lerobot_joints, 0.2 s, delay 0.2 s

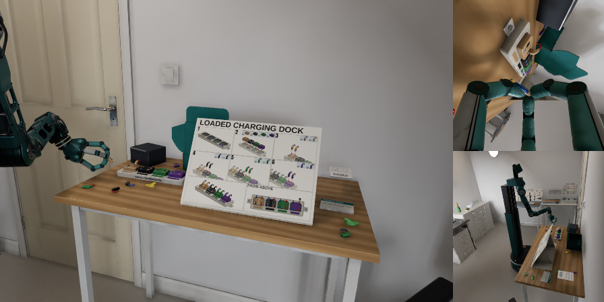R joints -30 12 92 -31 -97 84, 512 21 86, 52 -79 -32, 10 -32 94, 8, tips 0 -14 136, 10 6 135, -10 6 135. Torso joints 691. Base. Camera -416 -767 446, 91 31 -27, 33 -94 3
{"j1.pos": -29.6, "j2.pos": 11.8, "j3.pos": 91.9, "j4.pos": -31.0, "j5.pos": -96.5, "j6.pos": 83.6, "grip.pos": 6, "thumb_x.pos": 0.0, "thumb_y.pos": -13.7, "thumb_z.pos": 136.0, "index_x.pos": 10.3, "index_y.pos": 6.0, "index_z.pos": 135.3, "middle_x.pos": -10.3, "middle_y.pos": 6.0, "middle_z.pos": 134.8, "t1.pos": 691.4, "forward.pos": 0.0, "left.pos": 0.0, "turn_left.pos": 0.0}

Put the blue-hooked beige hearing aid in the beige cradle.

{"j1.pos": -24.0, "j2.pos": 20.7, "j3.pos": 83.7, "j4.pos": -26.4, "j5.pos": -89.1, "j6.pos": 111.6, "grip.pos": 0, "thumb_x.pos": 0.0, "thumb_y.pos": -9.7, "thumb_z.pos": 133.0, "index_x.pos": 6.4, "index_y.pos": 3.0, "index_z.pos": 132.4, "middle_x.pos": -8.3, "middle_y.pos": 6.0, "middle_z.pos": 134.3, "t1.pos": 691.4, "forward.pos": 0.1, "left.pos": 0.0, "turn_left.pos": 0.0}
